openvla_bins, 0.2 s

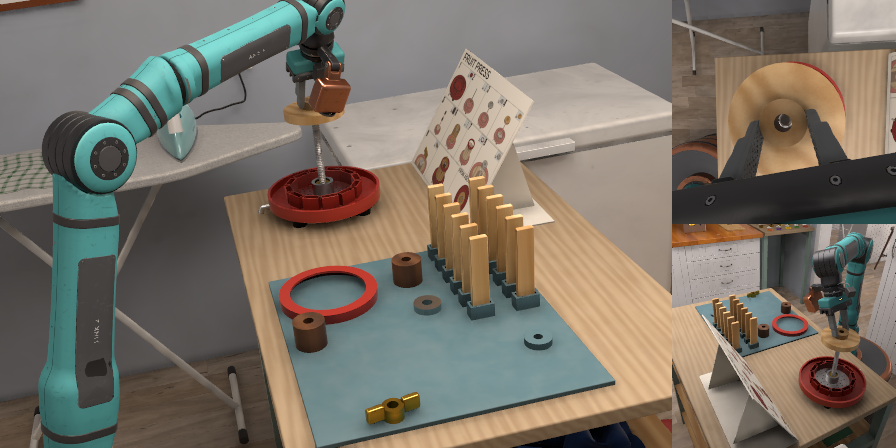R -48 -265 1871, -6 67 74, 92 -26 31, 46. Base. Camera 820, -11 -90 -43

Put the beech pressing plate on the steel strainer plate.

130 147 137 128 128 128 85 128 128 128
